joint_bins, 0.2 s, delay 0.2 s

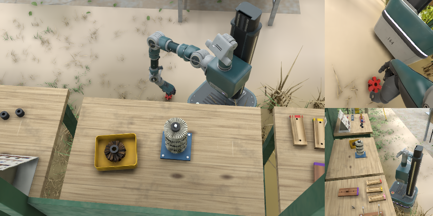R joints 31 81 -109 87 -40 38 24, 106 -400 57, 0 -2 -100, -40 92 -2, 41, tips 15 8 124, 15 86 125, 7 44 74, -10 40 66, -21 39 59. Torso joints 133. Base. Camera 1092 597 2329, -33 -36 -87, -68 73 -5

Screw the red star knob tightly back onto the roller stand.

128 119 129 119 127 130 127 110 128 128 128 128 128 128 128 128 128 128 128 128 128 128 128 128 128 128 128
